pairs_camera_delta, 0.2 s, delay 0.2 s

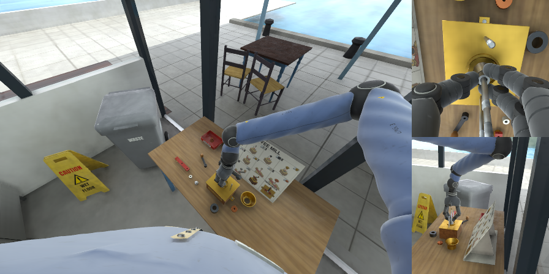R 103 247 851, -1 64 77, -71 53 -45, 0, tips 0 -12 176, 15 13 178, -15 8 177. Camera 945, 0 -64 -77

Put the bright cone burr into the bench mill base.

position x=+0 y=+2 z=+3 rotation rx=+0.1 ry=-0.1 rz=+0.0 grip=-1 thumb thumb_x=+0 thumb_y=+7 thumb_z=-3 index index_x=+0 index_y=-11 index_z=-5 middle middle_x=+0 middle_y=-2 middle_z=-1
